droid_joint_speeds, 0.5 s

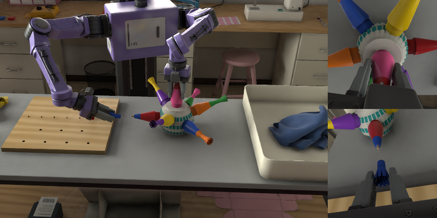R joints 122 60 30 89 17 -63 102, 539 -257 76, 15 85 -51, 95 -27 -17, 27. L joints 109 0 72 48 81 109 159, 603 1 168, 0 0 -100, -51 -86 0, 40. Torso joints 626. Base. Camera 1866 -440 940, -81 25 -53, 29 96 0

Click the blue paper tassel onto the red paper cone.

[-0.13, -0.01, 0.09, -0.03, 0.15, -0.01, -0.11, 0.75, 0.00, 0.00, 0.00, 0.00, 0.00, 0.00, 0.00, 0.63, 0.000, 0.000, 0.000, 0.000]
